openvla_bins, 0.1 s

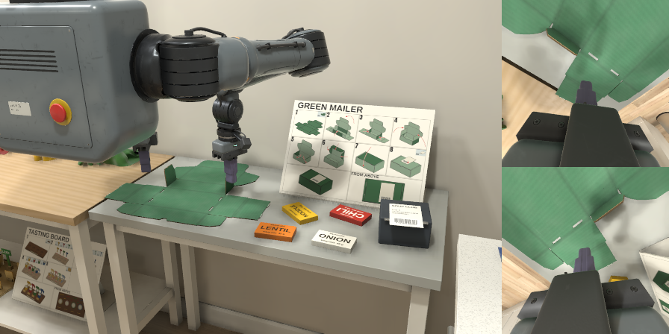R -58 33 1372, 3 93 37, 72 -28 64, 0. L -332 3 1468, 3 93 37, 8 36 -93, 0. Base. Camera 616, -3 -93 -37

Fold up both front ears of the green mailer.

129 139 113 127 142 134 0 115 137 118 128 116 123 0 128 128 128
